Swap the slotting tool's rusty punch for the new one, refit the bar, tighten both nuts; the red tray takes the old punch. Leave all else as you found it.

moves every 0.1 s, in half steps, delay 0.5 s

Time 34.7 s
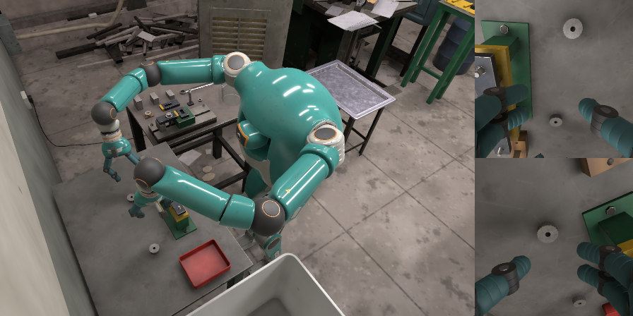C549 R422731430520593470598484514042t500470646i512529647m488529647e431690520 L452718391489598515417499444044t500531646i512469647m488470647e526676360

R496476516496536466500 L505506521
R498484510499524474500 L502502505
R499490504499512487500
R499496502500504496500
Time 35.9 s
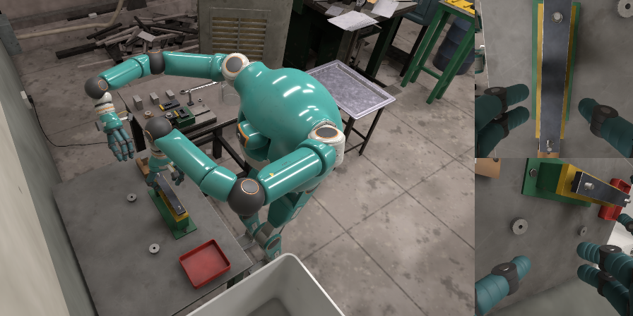C549 R421717437536574443565437459042t500470646i512529647m488529647e433690536 L458721414500600500417500444044t500531646i512470647m488470647e517674369

L502532501
R500502500 L502538501
L502536501500502500500t500496500i500504500m500504500
R500500500 L502532501t500495500i500505500m500505500
L502524501t500495500i500505500
L500512500t500495500i500505500m500505500
Lt500495500i500505500m500505500
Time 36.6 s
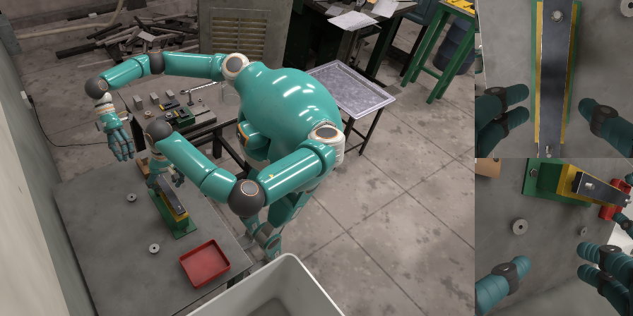C549 R421718437536574443566437459042t500470646i512529647m488529647e433690536 L458726414500600500417500444044t500531646i512470647m488470647e517677368

Lt500495500i500505500m500505500
Lt500495500i500505500m500505500
Lt500495500i500505500m500505500
Lt500500499i500502500m500505500
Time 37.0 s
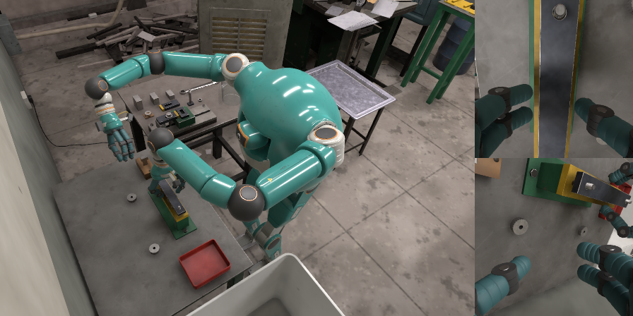C549 R421718437536574443566437459042t500470646i512529647m488529647e433690536 L459731414500600500417500445035t500527646i512474647m488474646e518679368

Lt500487495i500510497m500509497
Lt500474487i500520492m500519492
Rt500501499i500499500m500499500 Lt500464480i500527487m500527487
L500490500
